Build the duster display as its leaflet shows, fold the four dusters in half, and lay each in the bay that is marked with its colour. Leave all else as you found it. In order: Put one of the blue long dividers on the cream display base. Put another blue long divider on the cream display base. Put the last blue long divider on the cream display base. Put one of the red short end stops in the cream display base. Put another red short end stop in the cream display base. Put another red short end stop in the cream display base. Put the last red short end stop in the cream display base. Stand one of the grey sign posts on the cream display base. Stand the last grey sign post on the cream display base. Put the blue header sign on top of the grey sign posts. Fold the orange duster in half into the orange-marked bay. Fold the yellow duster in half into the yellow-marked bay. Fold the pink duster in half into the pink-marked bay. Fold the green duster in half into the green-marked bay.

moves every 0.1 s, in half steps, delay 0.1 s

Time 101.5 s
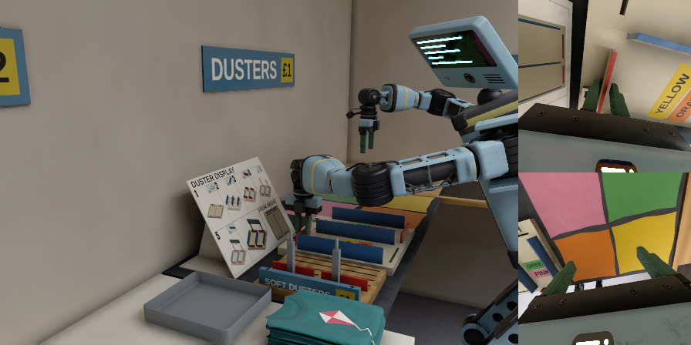C513 R606579706500600499546500589110e682531716 L531629597499600500588501452020e568570529

hold
L500494500
L500484500e496486497
L500470500
L500458500
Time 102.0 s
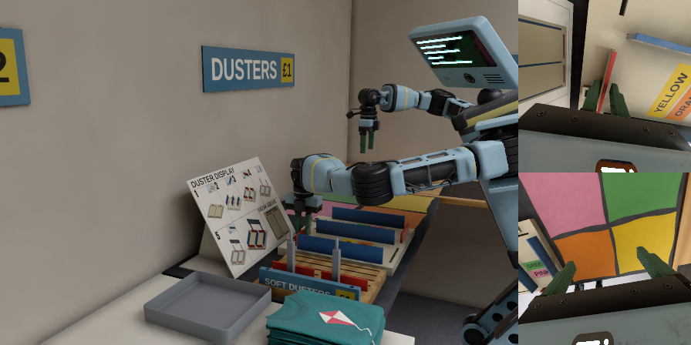C513 R606579706500600499546500589110e682531716 L531626597499600500588501452020e568568528

L500440502
L498430498500498498500
L496442485500490498500
L492460473498480500500
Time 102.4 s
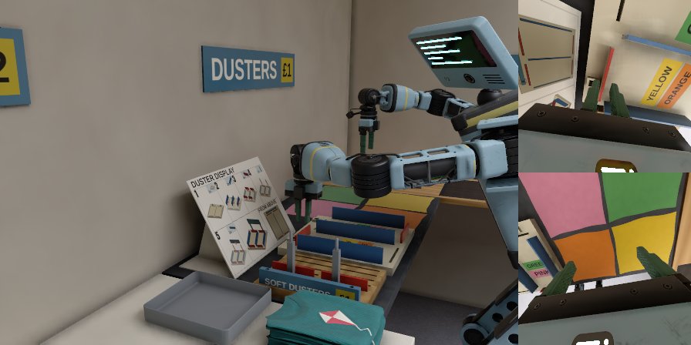C513 R606579706500600499546501589110e682531716 L531613597500600501588501453020e567562527

L489480460496472499500
L486490456498468500500
L486498454498468498500
L487500452496468497500e502492470
